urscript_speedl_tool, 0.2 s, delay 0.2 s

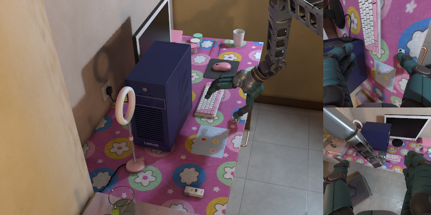R 584 634 1489, -82 57 -1, 5 8 100, 202, tips 0 -119 232, 37 116 235, 0 116 235, -37 116 235. L 243 1169 1544, -59 78 20, 73 62 -28, 152, tips 0 87 233, 37 -93 234, 0 -93 234, -37 -93 234. Camera 2009, -4 61 79, 100 7 0

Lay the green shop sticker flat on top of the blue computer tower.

speedl(in_tool([-0.001, 0.000, -0.001, 0.00, 0.00, 0.00]), a=5) # right
rq_move(0) # right
set_thumb([0.000, 0.000, 0.000]) # right
set_index([0.000, 0.000, 0.000]) # right
set_middle([0.000, 0.000, 0.000]) # right
set_ring([0.000, 0.000, 0.000]) # right
speedl(in_tool([-0.002, 0.001, -0.003, 0.02, 0.00, -0.01]), a=5) # left
rq_move(52) # left
set_thumb([0.000, 0.015, -0.002]) # left
set_index([0.000, 0.000, 0.000]) # left
set_middle([0.000, 0.000, 0.000]) # left
set_ring([0.000, 0.000, 0.000]) # left
